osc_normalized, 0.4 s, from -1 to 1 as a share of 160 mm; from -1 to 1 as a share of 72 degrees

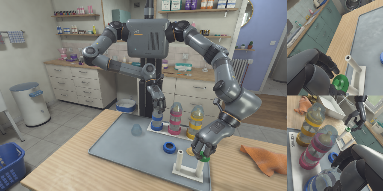R 407 127 146, -1 0 -100, 82 58 -1, 44, tips 17 14 123, 26 74 125, 6 75 124, -14 42 56. L 675 323 147, -1 1 -100, -58 82 1, 38, tips 17 -16 124, 26 -70 124, 6 -70 125, -13 -40 67. Camera 1073 185 550, -88 -19 -44, -21 98 0

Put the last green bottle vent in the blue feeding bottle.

[0.000, 0.000, 0.000, 0.000, 0.000, 0.000, 0.40, -0.009, 0.006, -0.003, 0.000, 0.000, 0.000, 0.000, 0.000, 0.000, 0.000, 0.000, 0.000, 0.001, 0.000, -0.015, 0.000, 0.000, 0.000, 0.51, 0.000, -0.041, 0.000, -0.003, 0.029, 0.000, 0.000, 0.038, 0.000, 0.000, 0.000, 0.000]
